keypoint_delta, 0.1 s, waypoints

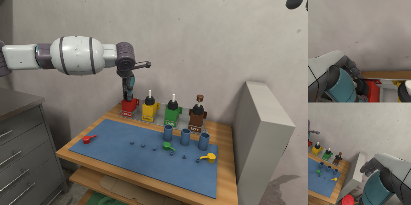R 174 -37 208, 0 100 0, 46 0 89, 119, tips 21 -14 152, 30 130 154, 6 130 155. L -125 351 796, -2 100 0, 24 0 -97, 41, tips 21 -26 153, 30 -88 154, 5 -87 155. Camera 472, 1 44 90, 100 -2 0

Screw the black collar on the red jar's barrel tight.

R500500501501500500501501500t500500500i500500500 L499500500480500513525501486t502475494i499516496m501508497
